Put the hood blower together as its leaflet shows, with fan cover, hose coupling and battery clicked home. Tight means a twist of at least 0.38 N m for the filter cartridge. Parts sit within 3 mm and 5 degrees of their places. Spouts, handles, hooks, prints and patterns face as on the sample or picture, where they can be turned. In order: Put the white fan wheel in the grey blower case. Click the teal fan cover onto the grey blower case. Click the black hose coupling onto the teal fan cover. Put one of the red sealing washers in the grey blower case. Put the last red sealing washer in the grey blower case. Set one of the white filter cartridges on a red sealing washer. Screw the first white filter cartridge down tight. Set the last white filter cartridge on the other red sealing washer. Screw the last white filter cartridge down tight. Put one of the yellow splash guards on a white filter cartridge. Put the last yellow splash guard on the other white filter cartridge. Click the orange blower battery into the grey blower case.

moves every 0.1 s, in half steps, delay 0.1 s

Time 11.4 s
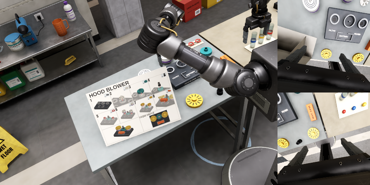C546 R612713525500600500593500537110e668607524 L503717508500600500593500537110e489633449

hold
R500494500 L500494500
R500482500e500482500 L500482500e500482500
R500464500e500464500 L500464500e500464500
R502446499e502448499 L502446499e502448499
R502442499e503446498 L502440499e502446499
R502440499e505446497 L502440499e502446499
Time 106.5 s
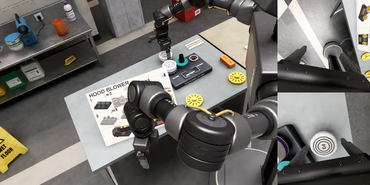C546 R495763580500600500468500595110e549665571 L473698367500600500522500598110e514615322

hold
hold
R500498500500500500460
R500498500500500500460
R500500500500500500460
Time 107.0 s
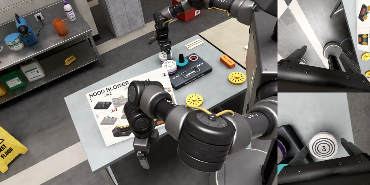C546 R495765580500600500468500595106e549667571 L473698367500600500522500598110e514615322

R502500499500500500460
R502500499500500500460
R502500499500500500490
R500500500500500500490
R500500500500500500490
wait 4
R500486500500496500500
R503472501500490500500
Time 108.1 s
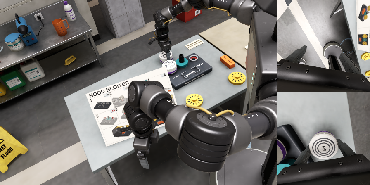C546 R495765580500600500468500595085e549667571 L473698367500600500522500598110e514615322

R511458502500478500500
R521454503500468500500
R535456506500460500500
R543462507500458500500
R550470510499458498500
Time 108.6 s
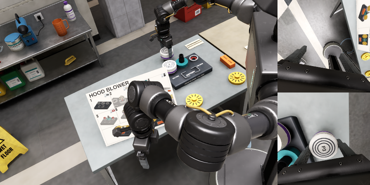C546 R498757580500600500450500587085e553661574 L473698367500600500522500598110e514615322

R553474511499456498500
R554480509499456498500
R556482508500456500500
R555482504500458500500
R557480498500458500500
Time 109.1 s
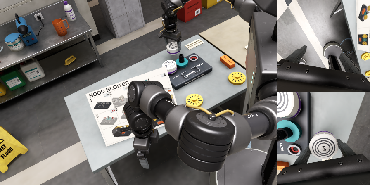C546 R510752582500600500423500564085e565656581 L473698367500600500522500598110e514615322

R555480490500458500500
R554480483500458500500
R551482476499458498500
R546480472499458498500
R542482465500456500500
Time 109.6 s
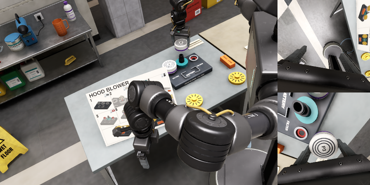C546 R523747580500600500406500535085e578653586 L473698367500600500522500598110e514615322

R538482460500456500500
R537484454500456500500
R536486452499458498500
R533492452500458500500
R531498453499458498500
